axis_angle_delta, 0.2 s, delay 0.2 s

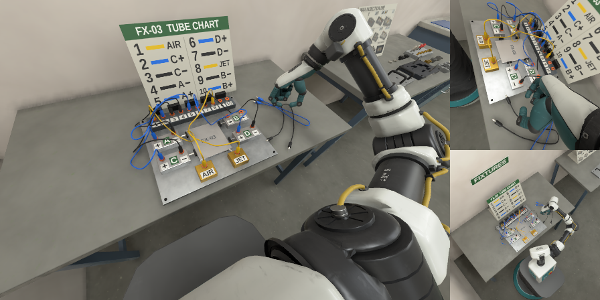R 397 -426 152, -35 -6 -93, 68 67 -30, 11, tips 17 28 107, 18 65 108, 6 43 74, -10 41 66, -22 39 60. Base. Head -27 48. Camera 141 -41 487, 46 -30 -84, -45 -89 7

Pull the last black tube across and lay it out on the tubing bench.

position: 4.8 -7.2 0.0; rotation: -0.32 -0.27 -0.91 26.7; gripper: 1.1; thumb: 0.0 0.0 0.0; index: 0.0 0.0 0.0; middle: 0.0 0.0 0.0; ring: 0.0 0.0 0.0; little: 0.0 0.0 0.0
base: 0.0 0.0 0.0
